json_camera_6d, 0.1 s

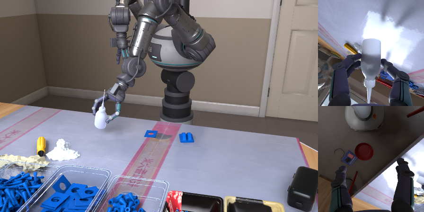R -133 -154 1096, 0 93 36, 48 32 -82, 83, tips 0 -50 96, 8 49 97, -8 49 97. L -165 30 862, -52 84 -15, 85 48 -23, 31, tips 0 21 96, 8 -21 96, -8 -21 97. Camera 1124, 0 -93 -36
{"right": {"position": [-0.133, -0.154, 1.096], "rotation": [0.879, -0.175, 0.444, 0.477, 0.318, -0.819], "gripper": 0.083, "thumb": [0.000, -0.050, 0.096], "index": [0.008, 0.049, 0.097], "middle": [-0.008, 0.049, 0.097]}, "left": {"position": [-0.165, 0.030, 0.862], "rotation": [0.117, 0.245, 0.962, 0.847, 0.481, -0.225], "gripper": 0.031, "thumb": [0.000, 0.021, 0.096], "index": [0.008, -0.021, 0.096], "middle": [-0.008, -0.021, 0.097]}}

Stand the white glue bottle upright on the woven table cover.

{"right": {"position": [-0.133, -0.154, 1.096], "rotation": [0.879, -0.175, 0.444, 0.477, 0.317, -0.820], "gripper": 0.083, "thumb": [0.000, -0.050, 0.096], "index": [0.008, 0.049, 0.097], "middle": [-0.008, 0.049, 0.097]}, "left": {"position": [-0.164, 0.024, 0.872], "rotation": [0.238, 0.394, 0.888, 0.796, 0.444, -0.410], "gripper": 0.016, "thumb": [0.000, 0.017, 0.095], "index": [0.008, -0.018, 0.097], "middle": [-0.008, -0.018, 0.096]}}
